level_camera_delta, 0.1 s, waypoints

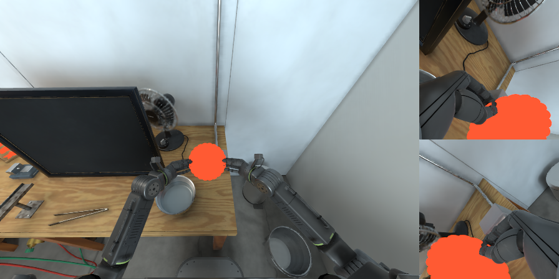R 66 502 358, -93 11 35, 34 62 70, 0, tips 13 34 104, 17 45 106, 3 43 105, -11 43 103, -23 39 92. L -88 501 352, 90 12 42, 40 -63 -67, 0, tips 12 -36 103, 17 -47 105, 5 -46 105, -11 -46 102, -24 -43 91. Base. Head 0 46. Camera 1495, 0 72 70, 100 0 0

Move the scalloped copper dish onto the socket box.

R496500500501501499500t500515494i500486494m501497498r501496498l501499500 L500499500501500500500t500490496i500511496m500508495r501503499l501501500 B503481500 E499500
